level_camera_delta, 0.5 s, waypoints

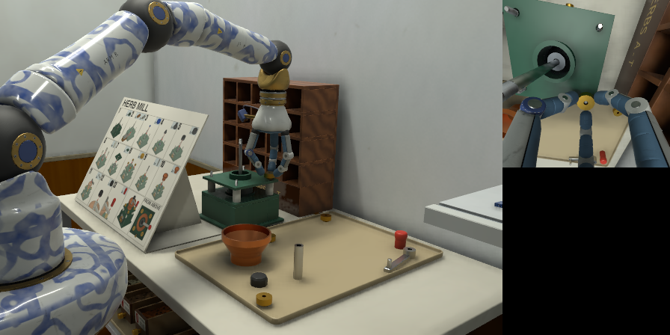R 47 272 1116, -2 100 -1, 95 2 31, 25, tips 0 -21 146, 18 10 146, -18 10 146. Base. Camera 1219, 0 23 97, 100 -1 0

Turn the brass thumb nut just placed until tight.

R500498500504370502503t500498500i501501501m499501501 B500500500
